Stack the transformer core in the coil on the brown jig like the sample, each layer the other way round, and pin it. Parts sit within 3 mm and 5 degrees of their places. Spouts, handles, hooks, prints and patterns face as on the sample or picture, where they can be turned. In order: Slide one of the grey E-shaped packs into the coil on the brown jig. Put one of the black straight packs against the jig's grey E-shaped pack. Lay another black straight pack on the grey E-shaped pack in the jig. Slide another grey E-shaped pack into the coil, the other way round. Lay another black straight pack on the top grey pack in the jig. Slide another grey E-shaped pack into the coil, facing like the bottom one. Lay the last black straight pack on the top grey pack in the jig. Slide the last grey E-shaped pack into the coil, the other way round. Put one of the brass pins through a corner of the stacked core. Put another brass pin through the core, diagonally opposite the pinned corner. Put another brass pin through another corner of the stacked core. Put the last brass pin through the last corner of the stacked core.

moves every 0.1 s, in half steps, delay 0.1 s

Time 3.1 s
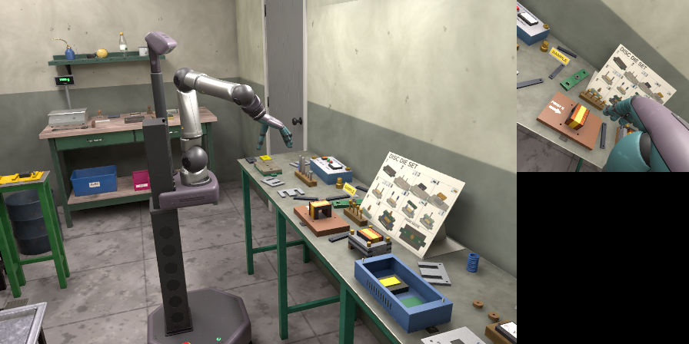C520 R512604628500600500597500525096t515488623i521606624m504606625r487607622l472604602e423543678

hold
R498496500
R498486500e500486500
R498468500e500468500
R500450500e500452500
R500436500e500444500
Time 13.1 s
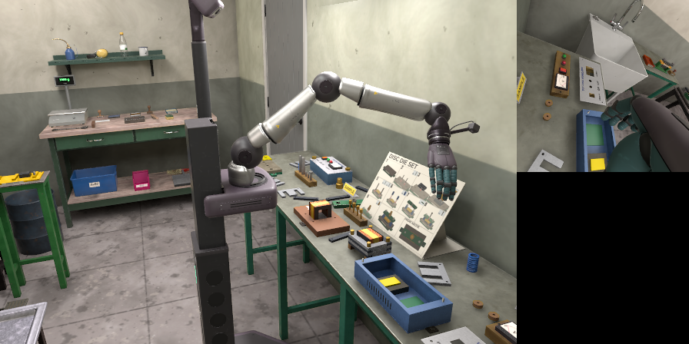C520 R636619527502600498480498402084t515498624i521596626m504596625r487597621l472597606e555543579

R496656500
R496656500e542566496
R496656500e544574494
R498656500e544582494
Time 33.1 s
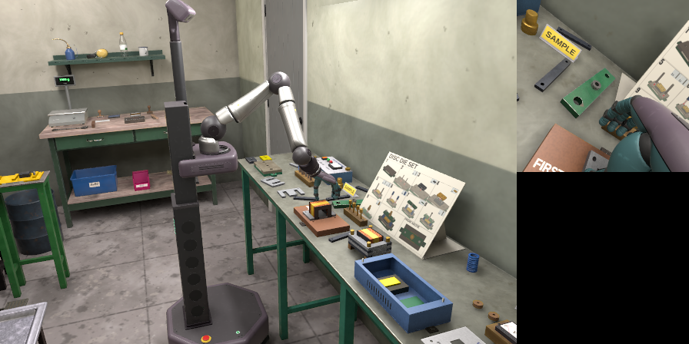C520 R568670656501600502597499526057t515511624i521584626m504583626r487583622l473580611e521552695

R518474543502544500500t500510500i500489500m500493500r500493500l499498499e467472560
R520490545502548500500t500502500i500494500m500494500r500495500l500495500
R520496547502550502500t500502500i500496500r500497500l500495500
R520498547500550502500t501501500i500497500m500499500
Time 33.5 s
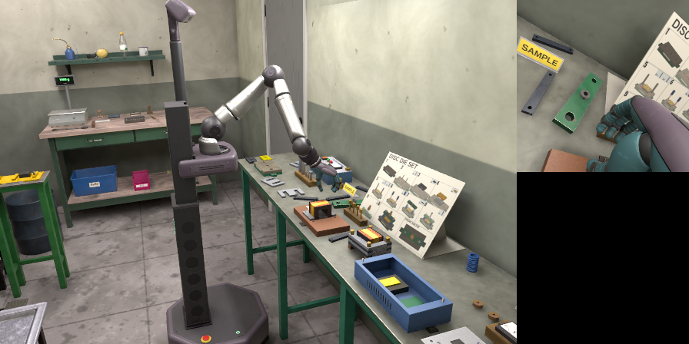C520 R571665662501600503600499503036t515521624i521572626m504572626r487573622l473575609e515546703

R520498547500550500500t501509499i500493499m500498499
R523498549500550500500t500502499i500498499
R521498549500552500500t500500501i500502500m500499500
R522498547500552500500t500497501
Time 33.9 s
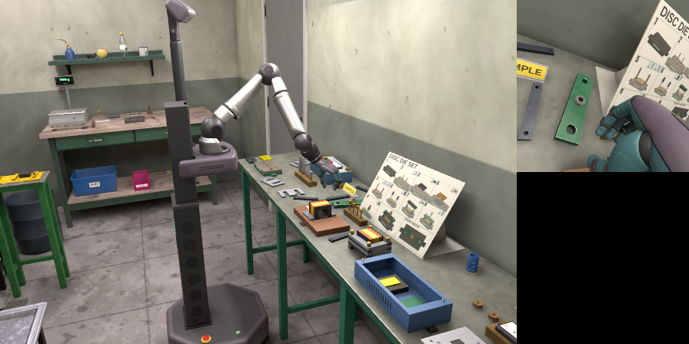C520 R575665670501600503597499477028t515525624i521567625m504570625r487571622l473573609e511544711

R520500547500552500500
R520500547500550500500
R520500547502550500500
R522498547502550500500
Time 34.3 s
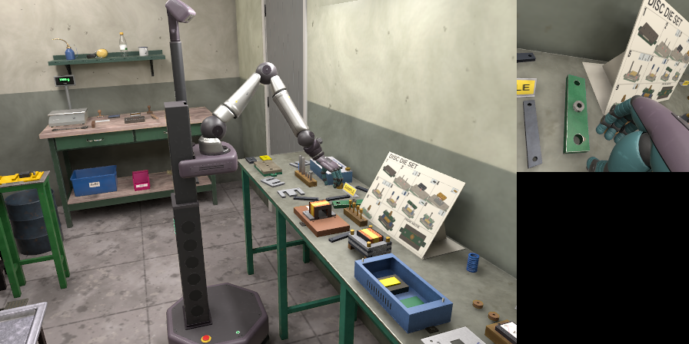C520 R579665677502600503587500451032t515523625i521570626m504570625r487571622l473573609e508543717

R520498547502550500500
R520498547500550500500e503508514
R520500547500550502500e507514514
R522500547500550500500e511518513
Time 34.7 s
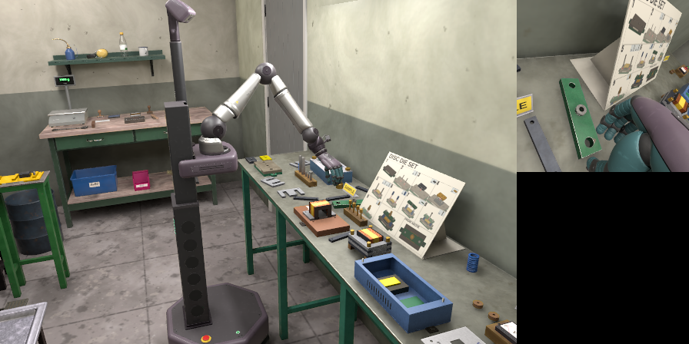C520 R582665684503600503571500429032t515523625i521570626m504570625r487571622l473573609e507544720

R522500547502550500500e511524517
R520504547502550500500
R516530541502544500500
R514558533502536500500
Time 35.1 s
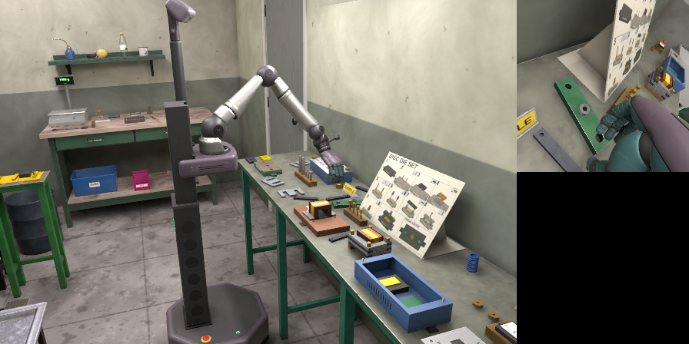C520 R586665692504600503549500413032t515523625i521570626m504570625r487571622l473573609e509547723

R507582522500524500500
R505588512
R500576504
R498560498
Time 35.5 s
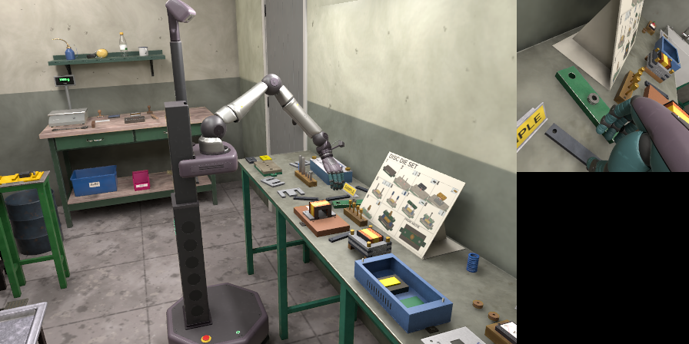C520 R588677695504600502537500407032t515523625i521570626m504570625r487571622l473573609e514557727

R498538496
hold
R500506498
hold
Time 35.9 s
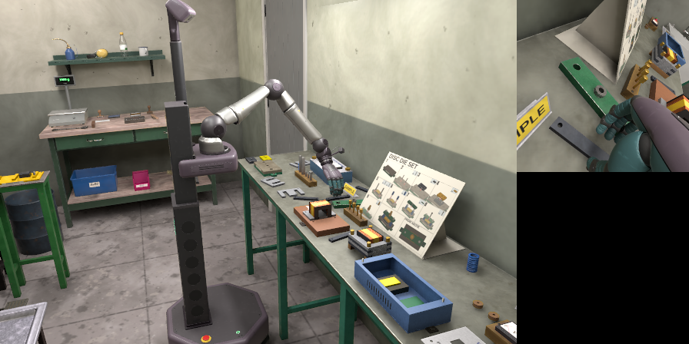C520 R587683695504600502537500407032t515523625i521570626m504570625r487571622l473573609e516564729

hold
hold
hold
R500500496
R500500494
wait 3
